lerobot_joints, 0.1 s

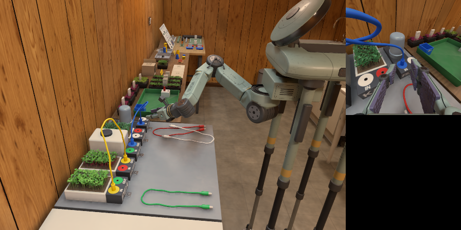R joints 54 112 -97 130 -135 97 109, 764 -59 127, 72 -52 -45, -54 -84 11, 34. Torso joints 619. Base. Camera 560 1157 751, 7 -89 -45, -100 -9 2
{"j1.pos": 53.5, "j2.pos": 112.2, "j3.pos": -97.0, "j4.pos": 130.0, "j5.pos": -135.0, "j6.pos": 97.0, "j7.pos": 108.6, "grip.pos": 29, "t1.pos": 618.6, "forward.pos": 0.0, "left.pos": 0.0, "turn_left.pos": 0.0}

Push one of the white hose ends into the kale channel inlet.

{"j1.pos": 57.2, "j2.pos": 110.9, "j3.pos": -89.6, "j4.pos": 129.6, "j5.pos": -125.7, "j6.pos": 94.6, "j7.pos": 85.4, "grip.pos": 29, "t1.pos": 618.9, "forward.pos": 0.0, "left.pos": 0.0, "turn_left.pos": 0.0}
